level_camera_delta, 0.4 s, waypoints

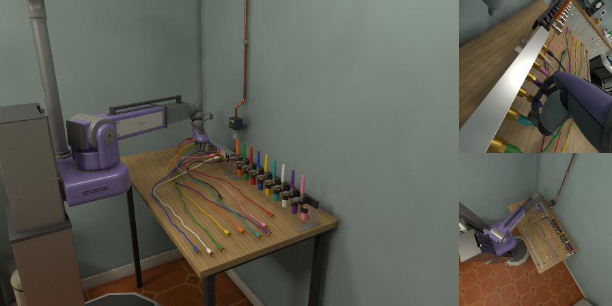R -137 673 1734, -11 98 18, 39 21 -90, 0, tips 18 38 104, 20 57 102, 7 33 70, -8 28 64, -17 31 57. Base. Camera 742, 0 36 93, 100 0 0

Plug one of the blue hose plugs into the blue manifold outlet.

R505500503t504523482i505479481m500500500r500500498l501500501 B500500500
